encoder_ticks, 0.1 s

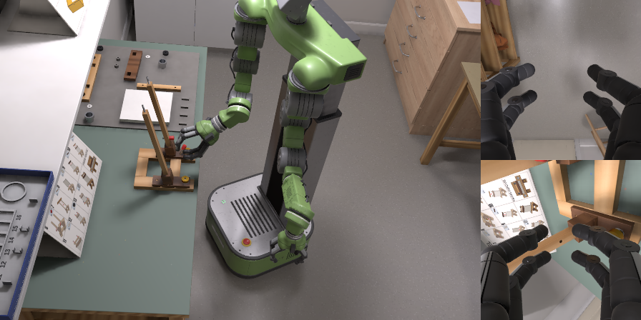R joints -58 -12 38 109 88 127 18, 445 45 149, 79 -10 -61, -51 44 -74, 27, tips 18 -22 147, 18 21 146, -18 21 146, -18 -21 146. L joints 62 -30 68 74 120 148 30, 241 504 -13, 0 0 -100, -88 47 0, 59, tips 19 38 146, 18 -38 146, -18 -38 146, -18 38 146. Torso joints 625. Base. Camera 945 1208 1579, -36 -55 -76, -89 44 10
1388,1917,2481,3284,3047,3489,2249,27,18,-22,147,18,21,146,-18,21,146,-18,-21,146,2757,1710,2824,2888,3414,3729,2387,59,19,38,146,18,-38,146,-18,-38,146,-18,38,146,625,0,0,2048

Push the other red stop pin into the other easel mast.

1423,1855,2551,3301,3104,3525,2008,27,18,-22,146,18,21,146,-18,21,146,-18,-21,146,2757,1710,2824,2888,3414,3729,2387,60,19,38,146,18,-39,147,-18,-39,147,-18,38,146,625,0,0,2048
